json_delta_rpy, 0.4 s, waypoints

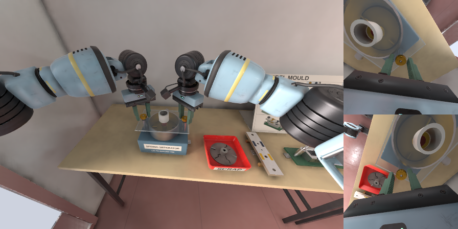R 585 -37 158, 0 -1 -100, 75 67 -1, 36. L 593 140 158, -1 0 -100, -51 86 0, 36. Base. Head 2 39. Camera 224 4 464, 78 3 -63, 4 -100 0

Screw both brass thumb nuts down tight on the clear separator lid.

{"right": {"position": {"x": 0.4, "y": 0.5, "z": -0.1}, "rotation": {"roll": 0.3, "pitch": 0.2, "yaw": 51.7}}, "left": {"position": {"x": 0.0, "y": -0.1, "z": 0.4}, "rotation": {"roll": 0.4, "pitch": -0.3, "yaw": 51.7}}, "base": {"forward": 0.2, "left": 0.1, "turn_left": 0.0}}
